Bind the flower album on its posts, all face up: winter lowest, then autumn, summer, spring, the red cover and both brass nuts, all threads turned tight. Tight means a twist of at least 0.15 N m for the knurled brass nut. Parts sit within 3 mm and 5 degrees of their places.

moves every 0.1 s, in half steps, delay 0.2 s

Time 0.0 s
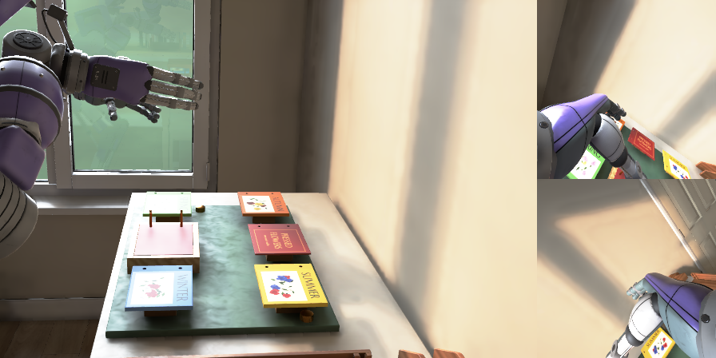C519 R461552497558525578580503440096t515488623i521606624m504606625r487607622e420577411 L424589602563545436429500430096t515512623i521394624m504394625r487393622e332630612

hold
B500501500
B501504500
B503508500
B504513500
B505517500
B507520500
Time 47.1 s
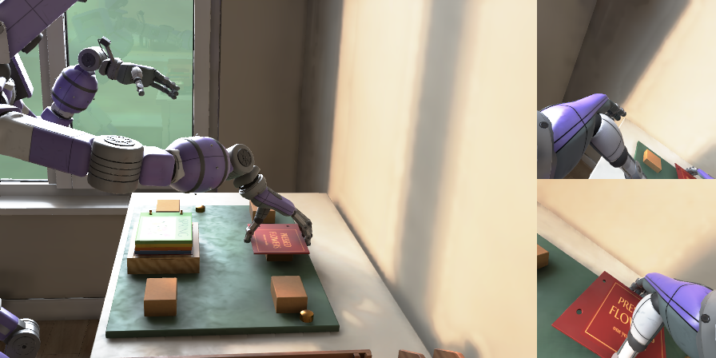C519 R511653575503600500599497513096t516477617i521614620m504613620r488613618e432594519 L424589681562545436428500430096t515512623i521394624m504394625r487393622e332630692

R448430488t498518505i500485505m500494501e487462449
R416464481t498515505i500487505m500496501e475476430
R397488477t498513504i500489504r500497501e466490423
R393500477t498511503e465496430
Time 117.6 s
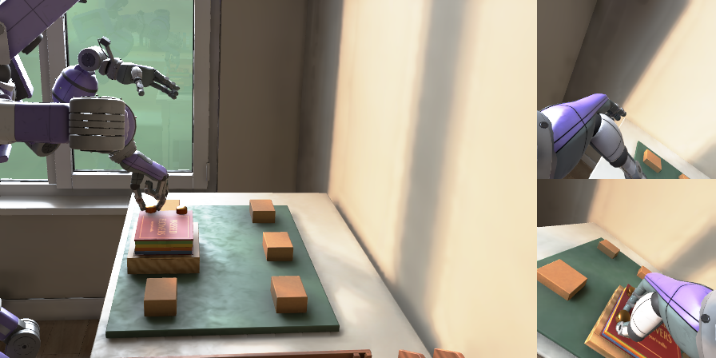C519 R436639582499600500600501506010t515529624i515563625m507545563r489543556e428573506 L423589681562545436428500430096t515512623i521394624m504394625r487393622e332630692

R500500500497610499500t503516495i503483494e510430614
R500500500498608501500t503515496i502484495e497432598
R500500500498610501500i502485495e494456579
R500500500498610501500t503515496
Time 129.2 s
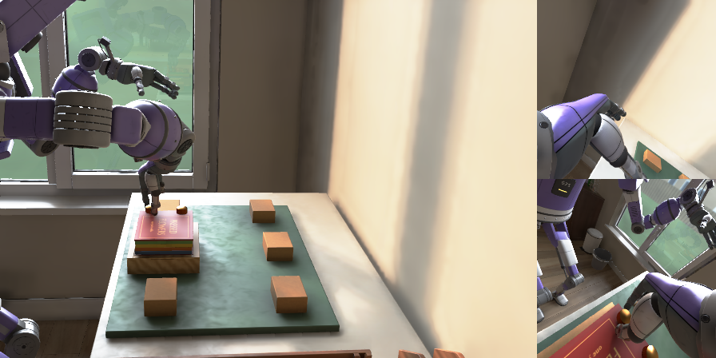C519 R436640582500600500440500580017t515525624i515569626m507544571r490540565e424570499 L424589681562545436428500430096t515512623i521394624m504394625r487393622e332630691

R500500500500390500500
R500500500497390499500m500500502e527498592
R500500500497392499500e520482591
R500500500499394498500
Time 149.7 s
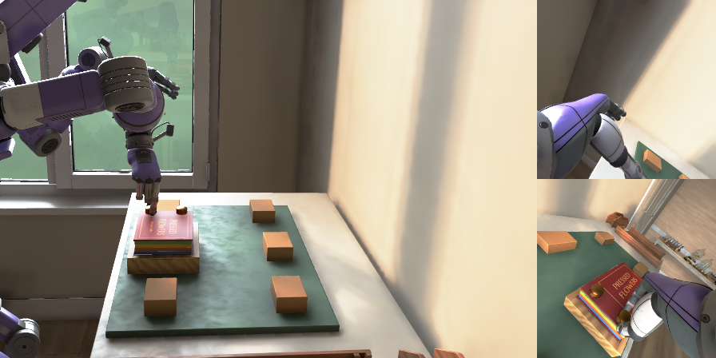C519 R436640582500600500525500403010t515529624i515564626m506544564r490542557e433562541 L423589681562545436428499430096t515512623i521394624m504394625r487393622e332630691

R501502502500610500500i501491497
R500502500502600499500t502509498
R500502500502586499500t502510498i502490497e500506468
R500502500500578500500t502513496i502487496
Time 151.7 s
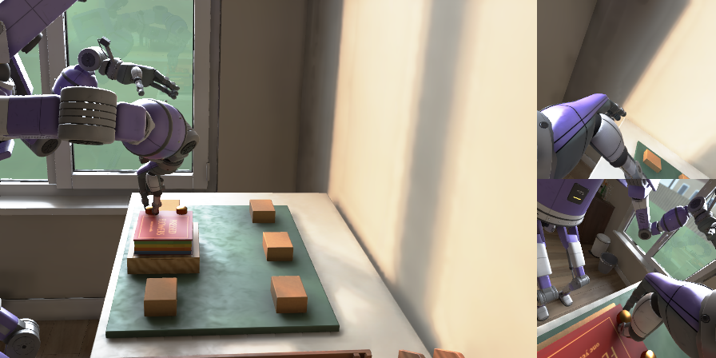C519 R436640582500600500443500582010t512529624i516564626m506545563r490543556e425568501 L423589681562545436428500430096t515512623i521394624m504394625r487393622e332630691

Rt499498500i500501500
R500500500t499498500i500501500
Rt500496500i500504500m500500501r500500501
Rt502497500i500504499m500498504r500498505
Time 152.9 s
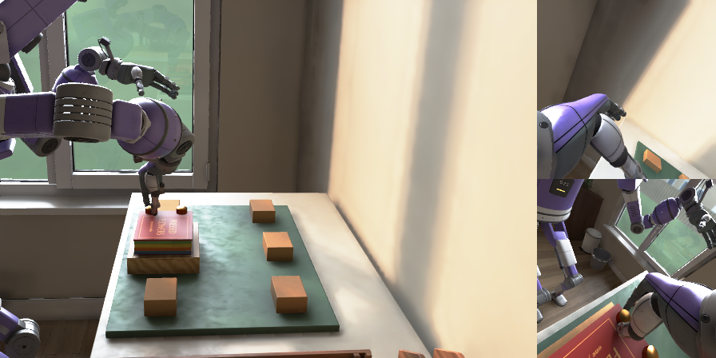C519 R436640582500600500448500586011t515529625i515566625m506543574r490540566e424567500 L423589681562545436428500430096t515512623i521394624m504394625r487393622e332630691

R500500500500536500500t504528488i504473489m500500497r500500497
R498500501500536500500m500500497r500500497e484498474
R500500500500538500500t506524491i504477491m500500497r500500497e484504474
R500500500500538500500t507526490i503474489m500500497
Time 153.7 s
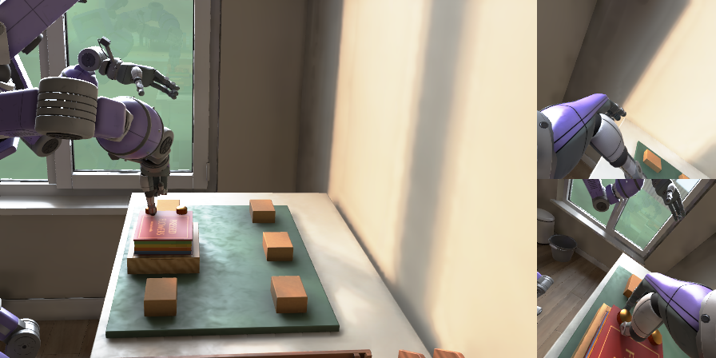C519 R436640582500600499494501600007t509531623i515564625m506543567r490540559e419564494 L423589681562545436428500430096t515512623i521394624m504394625r487393622e333630692

R502498499501526502500t504508498i500492498m500500501r500501500e496436527
R502496499t500499500i498500500r500499502
R502496499t500499500i499501500
R501498497500500500500t500499500i499502500r500499501
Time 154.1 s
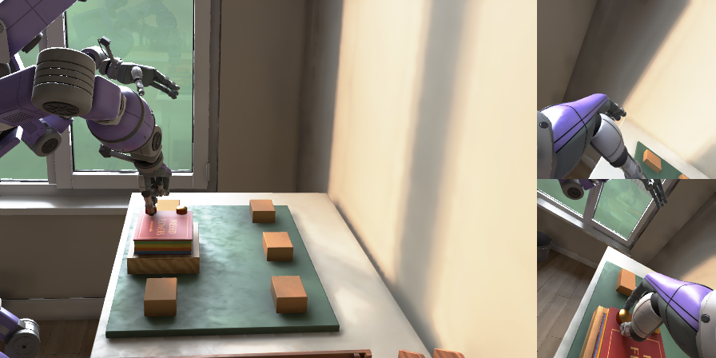C519 R436640582499600500514500599008t509531623i516564625m506543565r490541557e418554497 L423589681562545436428500430096t515512623i521394624m504394625r487393622e332630691

R498500501499478498500t500499500i499502500e505538485
R499502503499446498500t500497500i499502500e513578478
R499502498500426500500
R499500498501414502500t501497500i500500499m500500501r500500501
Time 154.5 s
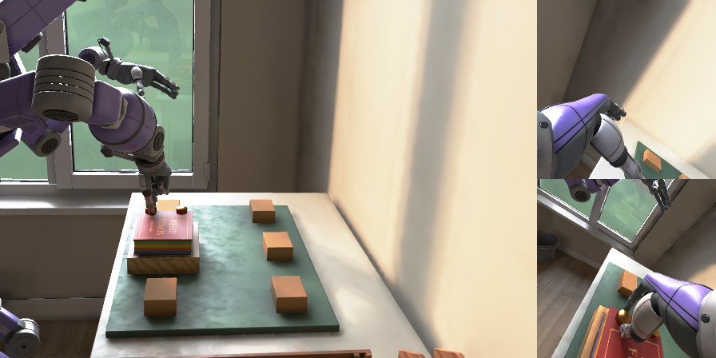C519 R436640582500600499503501600012t509528624i515567625m506543566r490540559e418557495 L423589681562545436428500430096t515512623i521394624m504394625r487393622e332630691

R499496503503422501500t503497501i500500499m500500502r500500503
R499498503502456499500t503498500i501500500m500500502
Rt503499501i500501501m500500502r500500504
Rt503500500m500500502r500500504
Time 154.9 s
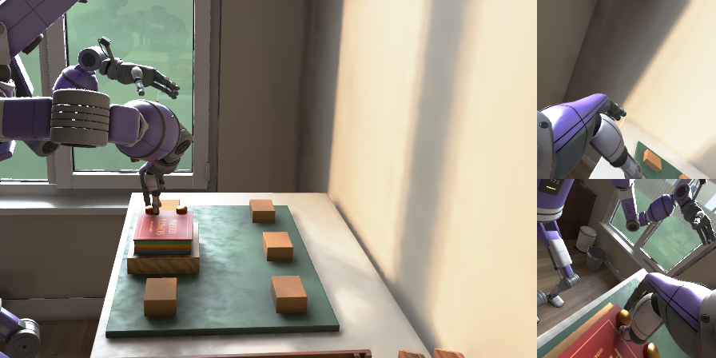C519 R436639582499600501450499587016t511525624i515568624m506543568r490540561e423569498 L424589681562545436428500430096t515512623i521394624m504394625r487393622e333630692

Rm500500502
R500502500t502505500i500496500m500500505r500500503
R500504500i500494500
Rr500500501
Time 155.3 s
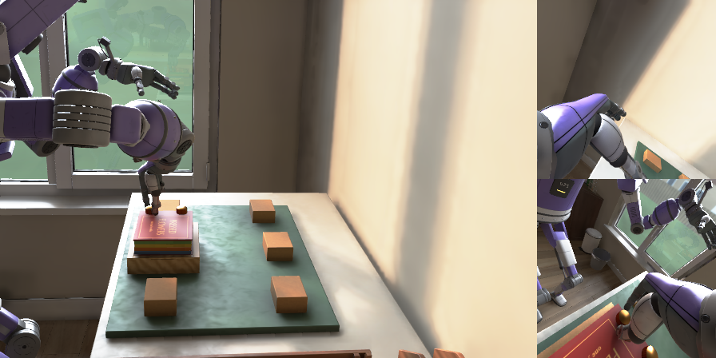C519 R436639582500600500448500586017t514525624i515569626m507543570r490540565e424569499 L423589681562545436428500430096t515512623i521394624m504394625r487393622e333630692

Rt501500500i500497500
R500502500500506500500t501509498i501490497r500500499
R500502500500520500500t502520493i503479492m500500497r500500497
R502500499500532500500t503526491i505475490
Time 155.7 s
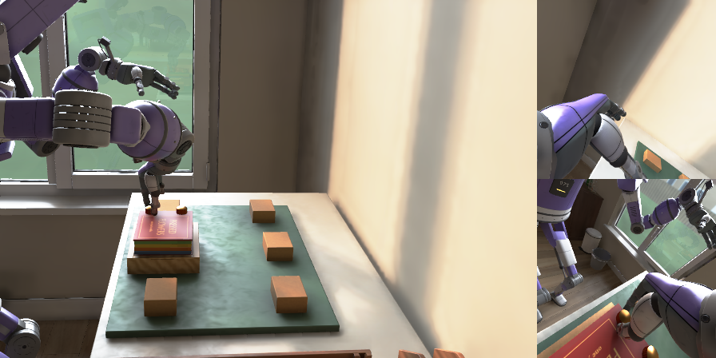C519 R436640582500600500449500586012t515528624i515565626m507543574r490540566e424570499 L423589681562545436428500430096t515512623i521394624m504394625r487393622e333630692

R502500499500536500500t503524492i504477491m500500497r500500497
R500500500500538500500t504524492i503476491m500500497r500500497
R499500498500538500500i500476490m500500497r500500497e485498478
R502500499500538500500t507521493i502480492m500500497r500500497
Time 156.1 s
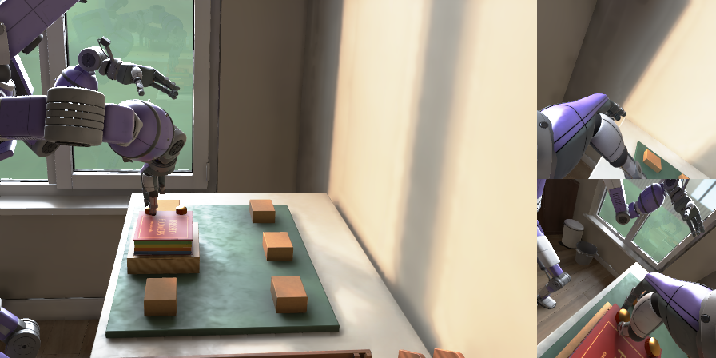C519 R436640582500600500470500595008t513530624i518563625m507543571r490540563e422568496 L423589681562545436428500430096t515512623i521394624m504394625r487393622e333630692

R502502499500538500500t508519494i502481493m500500497r500500497
R500500500500536500500t509518495i502482494m500500497
R499500503501534502500t510517495i502483494m500500497r500501497e493454509
R502500499501530502500m500500497e495416536
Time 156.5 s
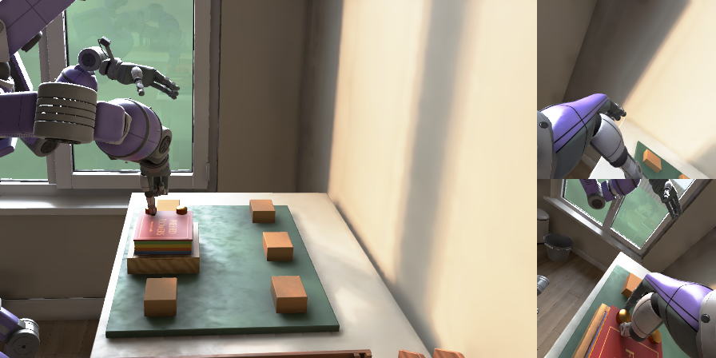C519 R436640582500600500497500600008t510530623i516563625m507543567r490540559e419566493 L423589681562545436428499430096t515512623i521394624m504394625r487393622e332630691

R503500497501518502500t511517495i502485495m500501498
Rt511516495r500501499
R499500498500502500500i502486495m500501499e500490504
Rr500502499
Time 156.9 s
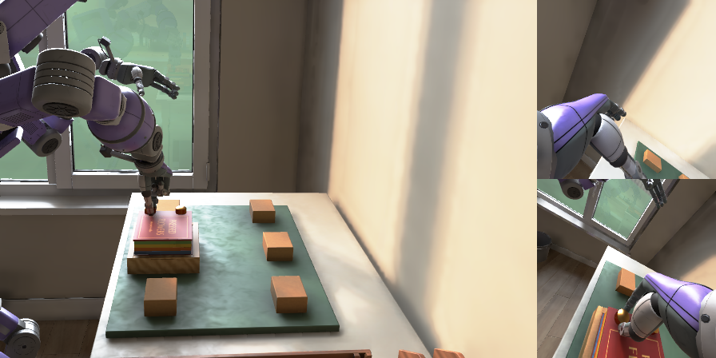C519 R436640582499600500514500599008t512530624i516562625m507544564r490541557e418554496 L423589681562545436428499430096t515512623i521394624m504394625r487393622e332630691

hold
Rt505512497i502489497
R496498500t501504499i500497499r500499500
R496496501t500499500i500501500
Rt500499500i500501500
R496498501500494500500t501498500i500501500
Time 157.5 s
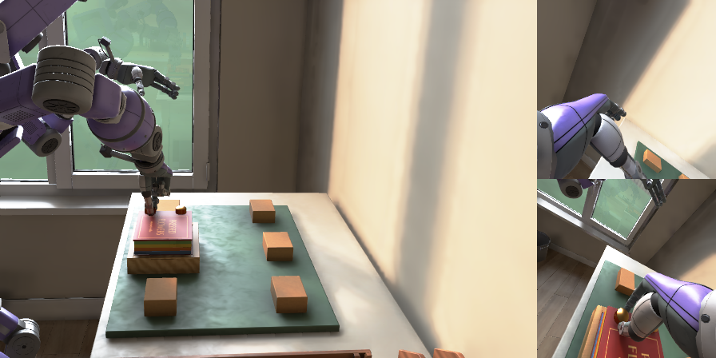C519 R437640582500600500514500599009t513530624i515563625m507545563r490543556e417553497 L424589681562545436428499430096t515512623i521394624m504394625r487393622e332630691

R496500501499468498500t501498500i500502500e507554480
R500502500499440498500t501497500i500503500e516586479
R501500497500422500500t501498500
R500498500501414502500m500499503r500499503
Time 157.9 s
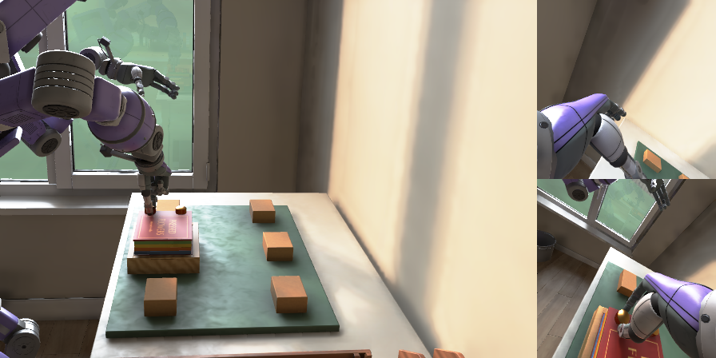C519 R436640582500600500505500600013t513527624i515565625m507545563r490542556e418558495 L423589681562545436428500430096t515512623i521394624m504394625r487393622e332630691

R499498503503432501500m500499505r500499504
R499500503503468501500t501500500m500499505r500499505
R500500500500492500500i500501500m500500506r500499505
Rt501499500m500500502r500499505
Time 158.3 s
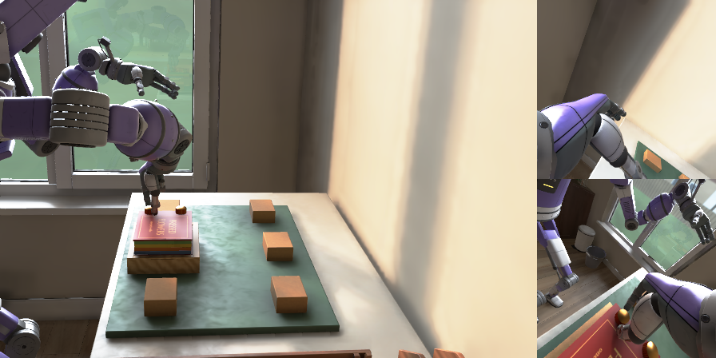C519 R436639582500600500451500587016t513525624i515568625m507544565r490541558e423569498 L424589681562545436428499430096t515512623i521394624m504394625r487393622e332630691

Rt501499501i500499500m499500506r500500505
R500502500t501503501i500495500
R497504497r500500502
R497504497t500506500i500495500
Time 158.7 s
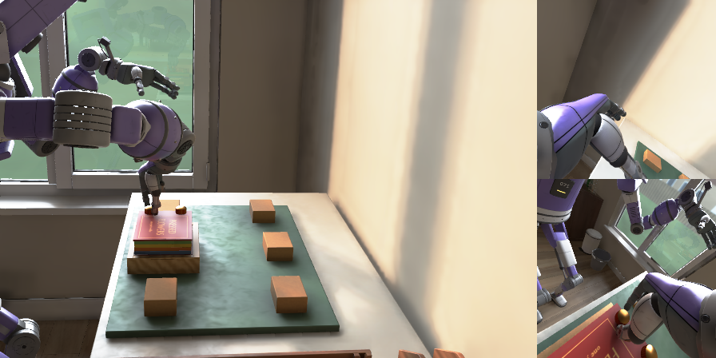C519 R436639582500600500448499585017t514525624i515569625m507543570r490540564e424570499 L423589681562545436428500430096t515512623i521394624m504394625r487393622e332630691

Rt500502499i500498499
R500502500500510500500t502512496i502488496m500500498r500500498
R500502500500524500500t502521492i503479492m500500497r500500497
R499500498500534500500t503527490i504474490
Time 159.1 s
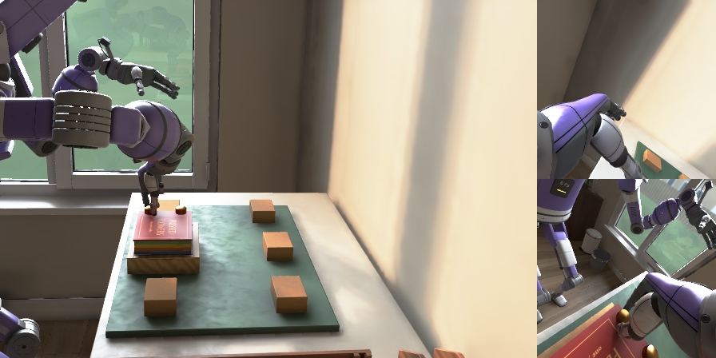C519 R436640582500600500448500586012t515528625i515566626m506543574r490540566e424570499 L423589681562545436428500430096t515512623i521394624m504394625r487393622e332630691

R500500500500538500500t504530489i505471488m500500497r500500497
R500500500500538500500t506530488i506471487m500500497r500500497
R502500499500538500500t508529488i505472488m500500497e486498480
R500500500500538500500t508527489i505475489m500500497r500500497
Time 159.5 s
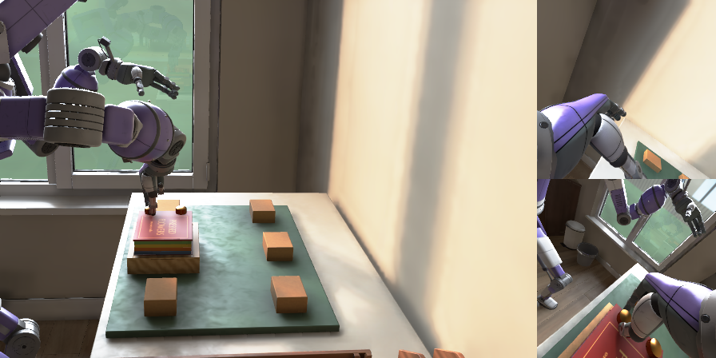C519 R435640582500600500468500595008t511530623i515563625m506543571r490540563e421568495 L423589681562545436428500430096t515512623i521394624m504394625r487393622e332630691

R500500500500538500500t510525491i504476491m500500497
R500500500500536500500t510519494i503481493m500500497r500501497e490472497
R499500503501534502500t511520494m500500497e494440517
R499498498501526502500t512519494i503482493m500500497r500501498e493420533
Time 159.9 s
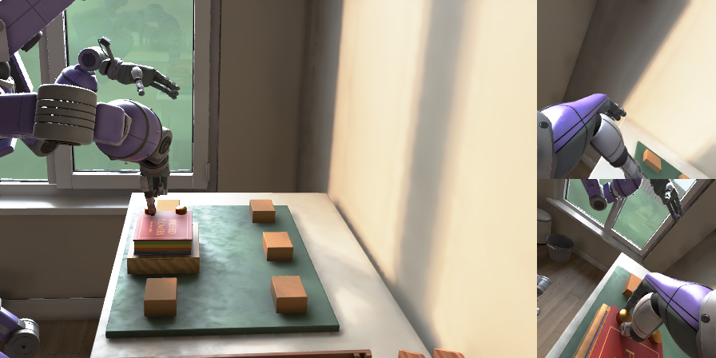C519 R436640582500600500496500600007t509531623i515563625m506543567r490540559e419566492 L424589681562545436428499430096t515512623i521394624m504394625r487393622e332630691

R501498497500514500500t513519494i501483494m500501498r500501498
hold
hold
Rt512519494m500501499r499501499
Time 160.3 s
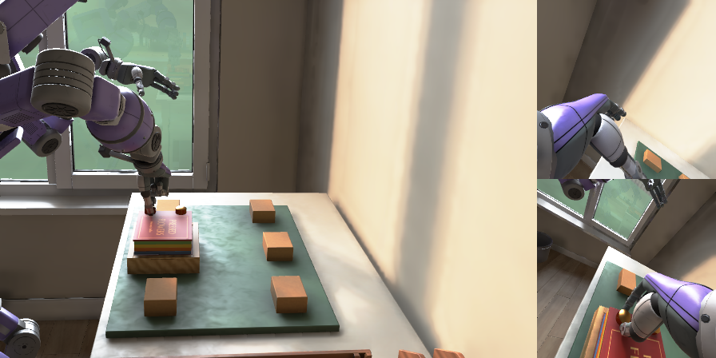C519 R436640582499600500514500599008t510531623i517563625m506544564r490541557e417554496 L423589681562545436428499430096t515512623i521394624m504394625r487393622e332630691

Rt506511497i501490497r500501500
Rt499501500i501499500m500499500r500500501
Rt498499500i500501500m500499501r501499501
R497500499t499498500i500502500r500499500
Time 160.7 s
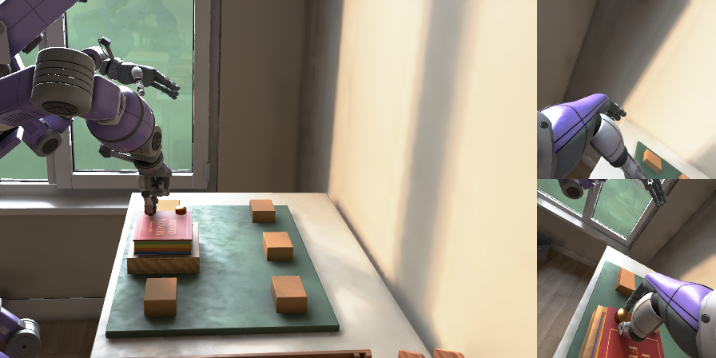C519 R436640582500600500514500599009t512530624i516563625m506545563r490543556e417554496 L424589681562545436428500430096t515512623i521394624m504394625r487393622e333630691

Rt500498500i500502500
Rt501497500i501502500
Rt502495500i500505500m500500503r500499503
Rt503495500m500500506r500499505
Rt503497501i499502500m500499507r500500507
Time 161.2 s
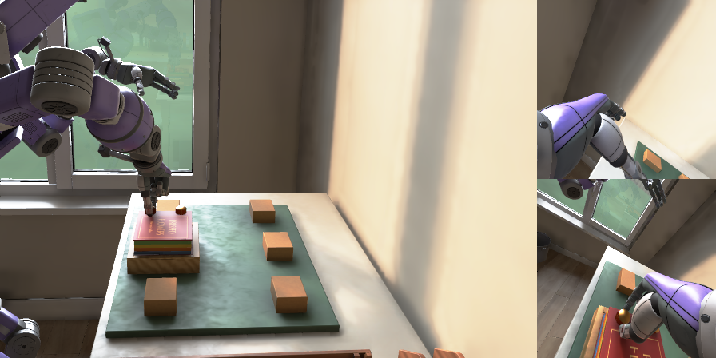C519 R436640582499600500514500599013t510527624i516567625m506544564r490542556e417554496 L423589681562545436428500430096t515512623i521394624m504394625r487393622e332630691

Ri499500500m500500506r500499506
R498492501500498500500t502496500i500503500m500500505r500499505
R496474501500494500500i500504500m500500502e492506486
R495454498500488496500t501496500i500504500m500500502e486522469
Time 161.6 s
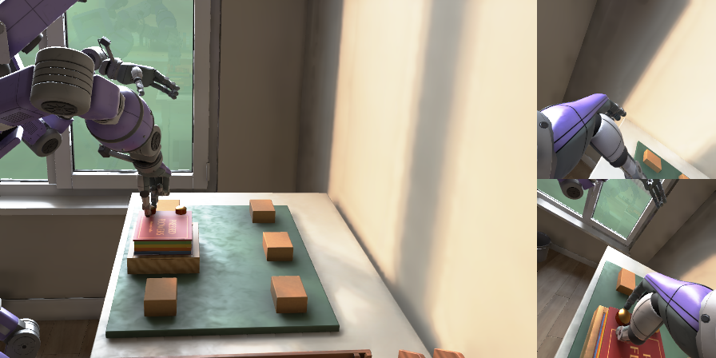C519 R436640582500600500514500599019t513523624i515571625m506543571r490541563e417554496 L423589681562545436428500430096t515512623i521394624m504394625r487393622e332630691

R494436490501480491500t500492500i499508500e476530454
R490430478501476485500t500490500i499510500e467532448
R482440470500480478500i500509500e461540444
R480448465501484474500e454540441
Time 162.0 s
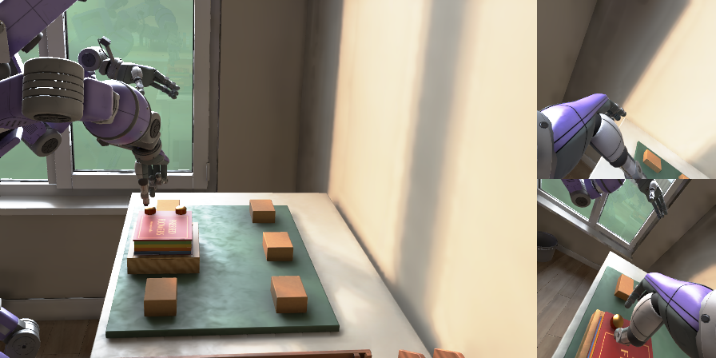C519 R435631581503600501505499600027t515518624i515576625m506543574r490540566e414557490 L424589681562545436428500430096t515512623i521394624m504394625r487393622e332630691

R481454460502484471500e451544446
R479454461501484470500e451550450
R479456461501486470500e449546455
R483462466501488474500e455536466
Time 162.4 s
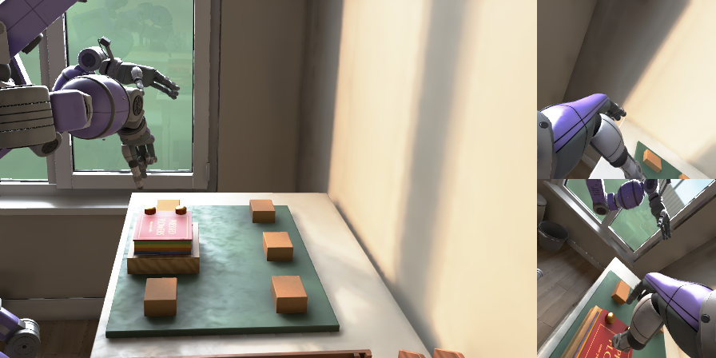C519 R432618574522598503491499600039t515510624i515584625m506543574r490540566e404566478 L423589681562545436428499430096t515512623i521394624m504394625r487393622e332630691

R489470476502490482500
R492482486500494489500
hold
hold
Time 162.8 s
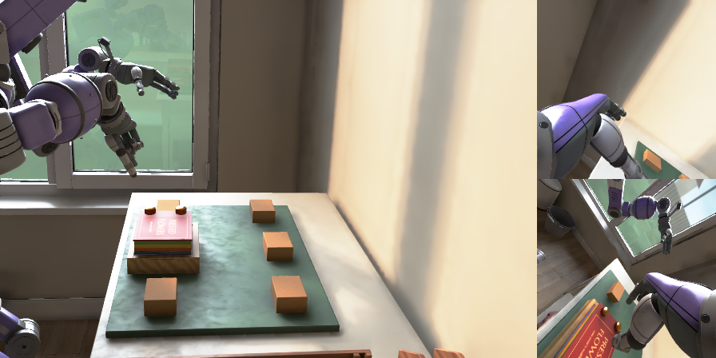C519 R429610566540591508482500598039t515510624i515584625m506543574r490540566e395574470 L423589681562545436428500430096t515512623i521394624m504394625r487393622e332630691

R500500500
hold
R500500500
hold
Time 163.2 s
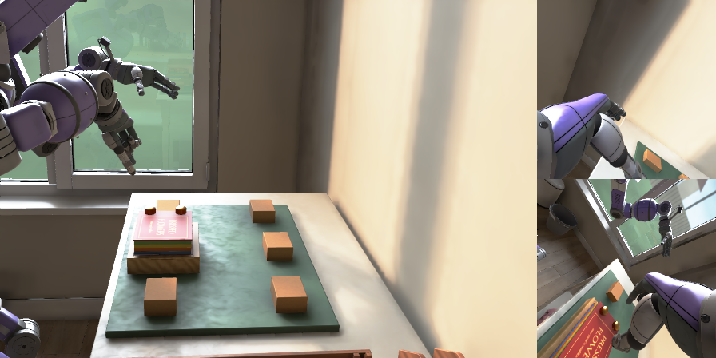C519 R429609566542591508481500598039t515510624i515584625m506543574r490540566e394575469 L423589681562545436428500430096t515512623i521394624m504394625r487393622e332630691

hold
hold
hold
hold
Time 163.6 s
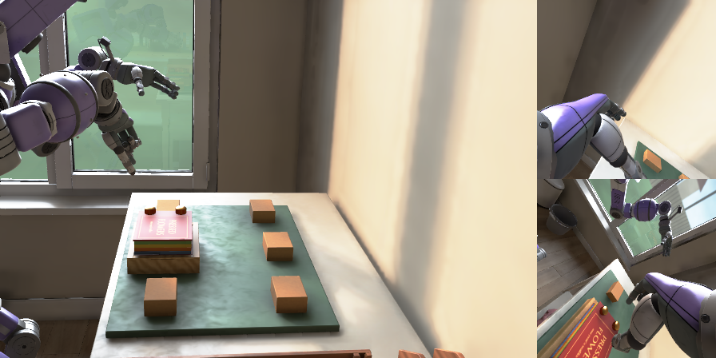C519 R429609566542591508481500598039t515510624i515584625m506543574r490540566e394575469 L423589681562545436428500430096t515512623i521394624m504394625r487393622e332630691

hold
hold
hold
hold
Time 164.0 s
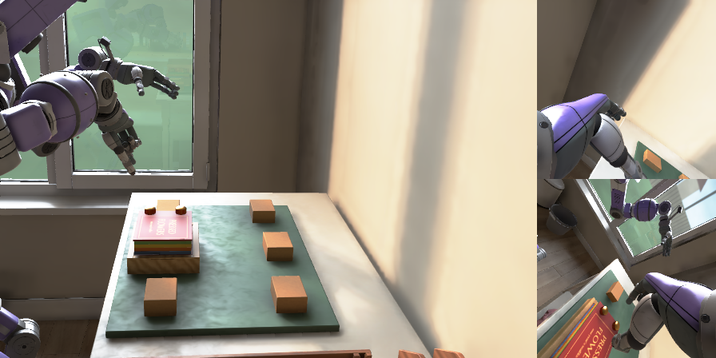C519 R429609566541591508481500598039t515510624i515584625m506543574r490540566e394575469 L423589681562545436428500430096t515512623i521394624m504394625r487393622e332630691

done
